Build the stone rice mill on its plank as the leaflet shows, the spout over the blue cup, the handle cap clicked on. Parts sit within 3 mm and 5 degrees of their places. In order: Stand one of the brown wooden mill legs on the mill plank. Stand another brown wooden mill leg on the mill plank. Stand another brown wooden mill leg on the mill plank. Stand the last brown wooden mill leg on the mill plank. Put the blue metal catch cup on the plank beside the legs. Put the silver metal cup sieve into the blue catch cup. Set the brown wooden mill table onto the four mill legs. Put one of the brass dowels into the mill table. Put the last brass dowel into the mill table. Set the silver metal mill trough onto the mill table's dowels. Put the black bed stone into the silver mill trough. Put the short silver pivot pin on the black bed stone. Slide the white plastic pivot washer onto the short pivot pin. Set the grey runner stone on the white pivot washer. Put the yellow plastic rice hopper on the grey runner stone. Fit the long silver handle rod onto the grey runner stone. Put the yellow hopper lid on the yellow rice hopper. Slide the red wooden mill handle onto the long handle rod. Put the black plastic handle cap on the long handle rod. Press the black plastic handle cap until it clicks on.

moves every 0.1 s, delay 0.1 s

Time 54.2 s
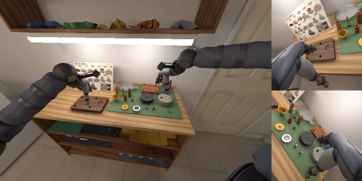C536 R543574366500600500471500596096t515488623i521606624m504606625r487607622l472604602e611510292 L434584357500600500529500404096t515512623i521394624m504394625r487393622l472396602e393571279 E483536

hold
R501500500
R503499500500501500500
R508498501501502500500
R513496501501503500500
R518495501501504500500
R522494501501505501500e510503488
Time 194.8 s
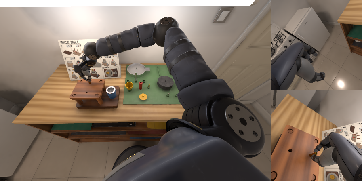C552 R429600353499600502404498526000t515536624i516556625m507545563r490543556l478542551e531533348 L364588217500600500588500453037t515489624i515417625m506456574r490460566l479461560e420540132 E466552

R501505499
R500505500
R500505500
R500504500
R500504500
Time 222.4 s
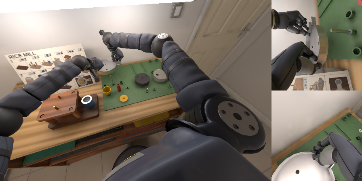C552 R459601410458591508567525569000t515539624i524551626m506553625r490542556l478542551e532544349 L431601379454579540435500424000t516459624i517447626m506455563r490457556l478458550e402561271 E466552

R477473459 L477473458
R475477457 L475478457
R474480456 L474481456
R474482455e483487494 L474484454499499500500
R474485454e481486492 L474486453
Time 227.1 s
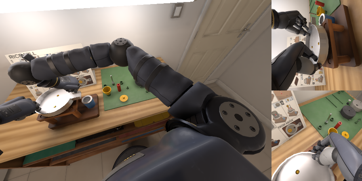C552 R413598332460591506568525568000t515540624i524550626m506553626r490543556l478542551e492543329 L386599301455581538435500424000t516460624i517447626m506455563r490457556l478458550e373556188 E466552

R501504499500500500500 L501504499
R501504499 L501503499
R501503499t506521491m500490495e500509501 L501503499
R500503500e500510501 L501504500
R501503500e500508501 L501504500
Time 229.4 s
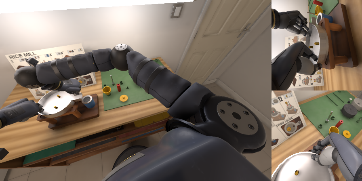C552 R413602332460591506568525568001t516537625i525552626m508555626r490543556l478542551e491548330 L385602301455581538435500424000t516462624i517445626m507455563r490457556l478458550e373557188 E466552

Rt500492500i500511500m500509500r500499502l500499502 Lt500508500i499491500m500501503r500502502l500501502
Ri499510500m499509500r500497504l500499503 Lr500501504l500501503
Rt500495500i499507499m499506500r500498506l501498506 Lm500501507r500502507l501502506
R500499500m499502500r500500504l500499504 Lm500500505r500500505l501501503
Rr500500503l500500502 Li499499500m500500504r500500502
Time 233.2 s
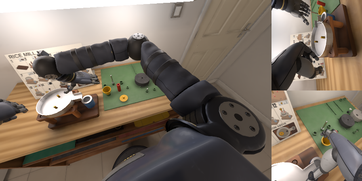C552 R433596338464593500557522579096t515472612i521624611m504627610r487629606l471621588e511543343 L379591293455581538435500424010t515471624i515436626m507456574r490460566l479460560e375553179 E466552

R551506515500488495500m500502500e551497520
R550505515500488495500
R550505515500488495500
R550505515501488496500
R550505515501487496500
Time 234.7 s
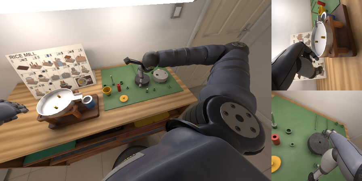C552 R517606362489599492494507600096t515466608i521628609m504629610r487629606l471621588e602549330 L379592293455581538435500424010t515471624i515436626m507456574r490460566l479460560e375554179 E466552

R542504512502490497500
R533503510502492498500
R523502507502494498500
R512501503
hold
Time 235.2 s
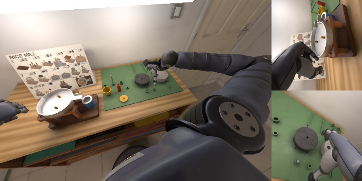C552 R531607366493600494483505598096t515466608i521628609m504629610r487629606l471621588e614552316 L379592293455581538435500424010t515471624i515436626m507456574r490460566l479460560e375554179 E466552

hold
hold
hold
R500500500 B500500502
B500500511
B500500528
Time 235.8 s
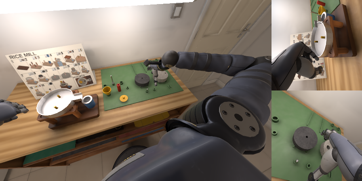C552 R531607366493600494483505598096t515466608i521628609m504629610r487629606l471621588e614552317 L379592293455581538435500424010t515471624i515436626m507456574r490460566l479460560e375554178 E466552

R498500500 L499500498 B500500546
B500500559
B500500565
L499500499 B500500563
B500500554
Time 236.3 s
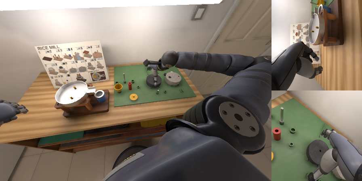C552 R530607366494600494483505598096t515466608i521628609m504629610r487629606l471621588e615552317 L379592293456581538435500424010t515471624i515436626m507456574r490460566l479460560e376554179 E466552

B500500541
L501500501 B500500523
hold
R502500500 L502500502
hold
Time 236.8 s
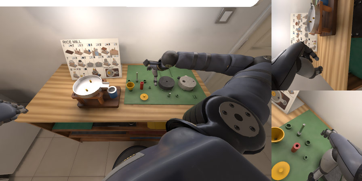C552 R530607366494600494483505598096t515466608i521628609m504629610r487629606l471621588e615552317 L379592293456581538435500424010t515471624i515436626m507456574r490460566l479460560e375554179 E466552

hold
hold
hold
R514502503501496499500 L504502502502499496500
R530504506502491498500 L508505505505497492500
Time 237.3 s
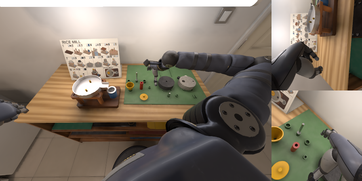C552 R533608366494600494481505598096t515466608i521628609m504629610r487629606l471621588e616552314 L380592293457581539435502424010t515471624i515436626m507456574r490460566l479460560e376554179 E466552

R544505509503488498500 L512508507507496489500
R551506510504486498500 L515509509509496487500
R551511510504485498500 L515511510510495486500
R546517510504485498500e512503466 L514511510511495486500
R532520507503489498500 L514511510512495486500
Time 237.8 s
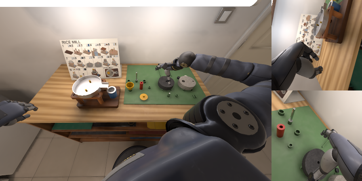C552 R555612371499600499459500591096t515466608i521628609m504629610r487629606l471621588e625553294 L386597298471583548444526421010t515471624i515436626m507456574r490460566l479460560e375556179 E466552

R518520504502493499500 L515511510512495487500
R507514501 L514511508511496489500
L513509507510497491500
L512508506509497491500
L511508506509497492500
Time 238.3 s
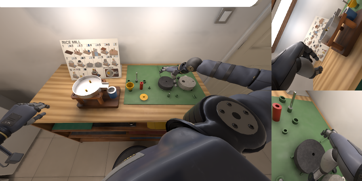C552 R562619372500600501451499587096t515466608i521628609m504629610r487629606l471621588e626553292 L395602303485576563460554426010t515471624i515436626m507456574r490460566l479460560e376564179 E466552

L511507507509497493500
L511508507509496493500
L512510508511496491500
L514512508514495490500
L515513509515494491500
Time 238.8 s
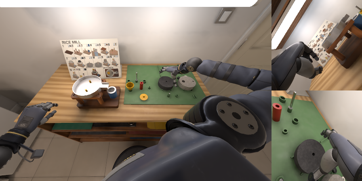C552 R562619372500600501451499587096t515466608i521628609m504629610r487629606l471621588e626553292 L402606308492564577474573436010t515471624i515436626m507456574r490460566l479460560e387591177 E466552

L516514509515494491500
L516513510516495492500
L517513510516495493500
L517514510516494493500
L517514510517494493500
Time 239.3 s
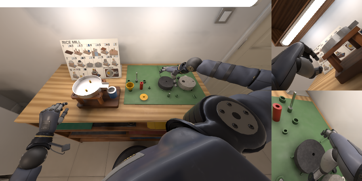C552 R562619372500600501451499587096t515466608i521628609m504629610r487629606l471621588e626553292 L410612313492543590490589456010t515471624i515436626m507456574r490460566l479460560e418621181 E466552

L516515509517495494500
L515516509515496495500
R500500500 L510516507512496497500
L506514504509497498500
L503509501
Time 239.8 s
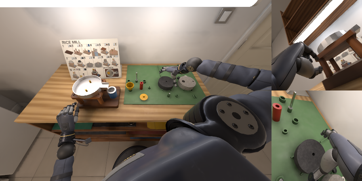C552 R562619372500600501451499587096t515466608i521628609m504629610r487629606l471621588e626553292 L417619317486519597502598481010t515471624i515436626m507456574r490460566l479460560e441631190 E466552

hold
hold
hold
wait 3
L499500500
hold
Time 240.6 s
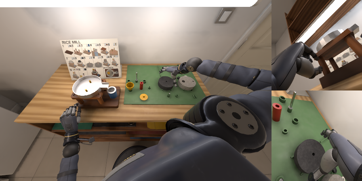C552 R562619372500600501451499587096t515466608i521628609m504629610r487629606l471621588e626553292 L417621318486517598502598483010t515471624i515436626m507456574r490460566l479460560e441631191 E466552

hold
hold
R499508501
R499516501499500500500
R499520501
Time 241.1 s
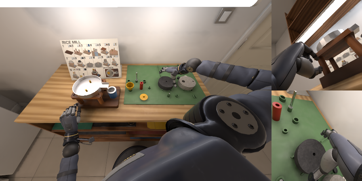C552 R562623373500600500451500587096t515466608i521628609m504629610r487629606l471621588e626553294 L417621318486517598502598483010t515471624i515436626m507456574r490460566l479460560e441631191 E466552

R500518501499500500500
R500514500
R500510499
R500505499
hold
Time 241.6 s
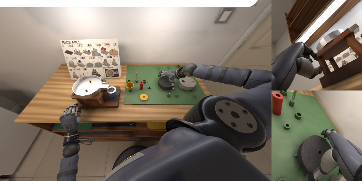C552 R562629372500600500451500587096t515466608i521628609m504629610r487629606l471621588e625553296 L417621318486517598502598483010t515471624i515436626m507456574r490460566l479460560e441631191 E466552

R500500500
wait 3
Rt500504505i500494505m500494505r500495504l501495506
hold
Rt500504504i500494505m500494505r500495504l501495505
Rt500503502i500494504m500494504r500496504l501496504
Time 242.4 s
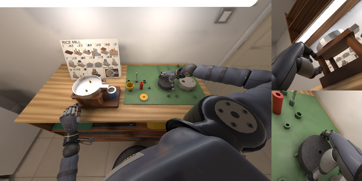C552 R562629372500600500451500587096t515470613i521622614m504623615r487624610l471616593e625553296 L417621318486517598502598483010t515471624i515436626m507456574r490460566l479460560e441631191 E466552

Rt500503501i500494504m500494504r500496504l500496504
Rt500503501i500494504m500494504r500495504l500495504
Rt500503501i501500500m500495503r500494504l500495504
Rt500503502i500501499m500495503r500494504l500493505
Rt500504503i500501499m500499500r500494503l500492505
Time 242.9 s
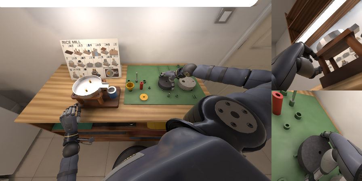C552 R562629373500600500451500587096t515475615i521618616m504616620r487616616l472607600e625553296 L417621318486517598502598483010t515471624i515436626m507456574r490460566l479460560e441631191 E466552

Rt500504503r500494503
Rt500505503r500495503
Rt500505503l500502499
Rt500504502r500501499
Rt500506503
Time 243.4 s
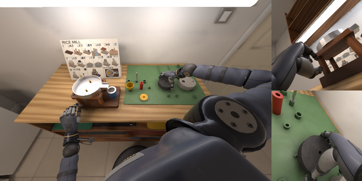C552 R562629373500600500451500587096t515482620i521619616m504617620r487613618l472605602e625553296 L417621318486517598502598483010t515471624i515436626m507456574r490460566l479460560e441631191 E466552

Rt500507502i500497502m500498501r500498500l500505497
Rt500519504i500490504m500493502r501497501
Rt501532505i499483506m500488503r501495502
Rt501533504i499483505m500487502r501494502
Rt500531504i499485505r501493502
Rr501493502
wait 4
R500494500
R499487500
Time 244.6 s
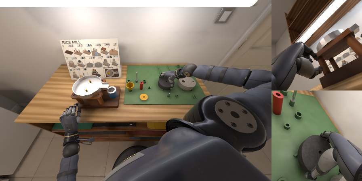C552 R562629372500600499451501587096t516487621i521615617m504615620r487612618l472608600e625553296 L417621318486517598502598483010t515471624i515436626m507456574r490460566l479460560e441631191 E466552

R496478500501499500500
R490470498501497500500e502502495
R479463494500496500500t498531504i499486505r501493503e500502501
R468462492500495500500e497503508
R457467491501494500500
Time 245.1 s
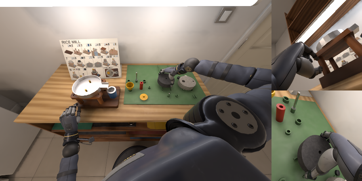C552 R554615370500600499447501585096t516486621i521615617m504615620r487612619l472608600e625553296 L417620318486517598502598483010t515471624i515436626m507456574r490460566l479460560e441631190 E466552

R451472490501494500500r501491503
R449475488500493500500
R449476487500493500500t497530504i500487505m501487503r501493502
R448478487501493500500
R448478488501493500500
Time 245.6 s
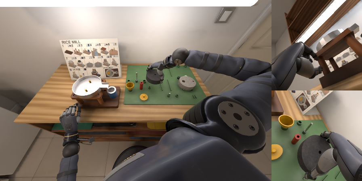C552 R530604365500600499438501578096t516486621i521615618m504615620r487612619l472608600e617552313 L417621318486517597502598483010t515471624i515436626m507456574r490460566l479460560e441631190 E466552

R448478487500493500500
R449478487500493501500
R449478487501493501500
R449477488501493500500e459487535
R448477488500493500500e457485533
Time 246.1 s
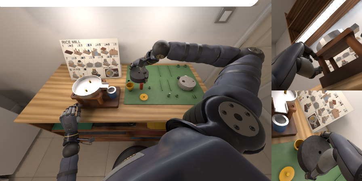C552 R503595359500600500428500569096t515486621i521615618m504615621r487612619l472608600e598548333 L417621318486517597502598483010t515471624i515436626m507456574r490460566l479460560e441631190 E466552

R448478487500493500500e456484529
R449478487501493500500i499488504m500488502r502492502e455485525
R450477487501493501500e453487521
R450478487501493501500e453486517
R451479488501493501500e453485513
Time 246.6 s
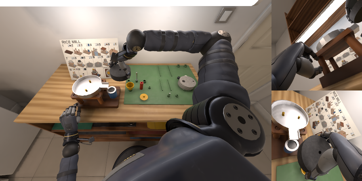C552 R475584353500600500419500559096t515486621i521615618m504615621r487611619l472608600e573540346 L417621318486517597502598483010t515471624i515436626m507456574r490460566l479460560e441631190 E466552

R456481489500494500500e457489510
R463485490500495500500e463490506
R474495493501496501500t497530504r502491503
R485502495501497501500
R494502497
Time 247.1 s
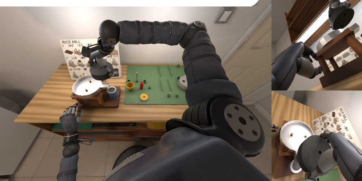C552 R455580349500600500414500551096t515486621i521615618m504615621r487611619l472608600e557537349 L417621318486517597502598483010t515471624i515436626m507456574r490460566l479460560e442631190 E466552

Ri499489504r501493502
hold
hold
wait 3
R500495499
hold
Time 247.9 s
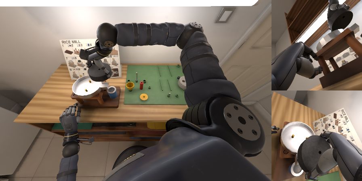C552 R455581348500600500414500551096t515486621i521615618m504615621r487612619l472608600e556537349 L417621318486517597502598483010t515471624i515436626m507456574r490460566l479460560e441631190 E466552

hold
hold
R496498497500503500500t497529504r502492502
R490499496501507500500
R482500495501510500500
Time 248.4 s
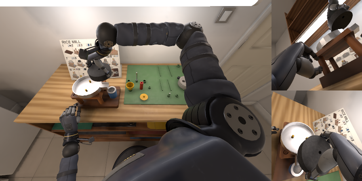C552 R453581348500600500415500553096t515486621i521615618m504615621r487612619l472608600e553537349 L417620318486517597502598483010t515471624i515436626m507456574r490460566l479460560e441631190 E466552

R477501494501512500500r502490503
R474502493500514500500
R472503492501516500500
R471505492501517500500e458495494
R471507492501516500500e459497492
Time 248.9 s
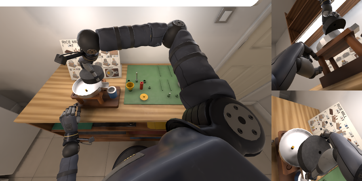C552 R440584345500600501432500573096t515486621i521615618m504615621r487611619l472608600e533535348 L417621318486517597502598483010t515471624i515436626m507456574r490460566l479460560e441631190 E466552

R476510494501514500500e465501492
R482513495501512500500e470503492
R490513497501509500500e481505495
R495511498501506500500e488506497
R499505499e496503499
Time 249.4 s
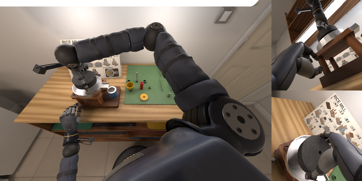C552 R430593343501600501450499587096t515486621i521615618m504615621r487611619l472608600e520538345 L417621318486517597502598483010t515471624i515436626m507456574r490460566l479460560e442631190 E466552

Re498499499
Ri499490503m500487502
hold
hold
R500498499
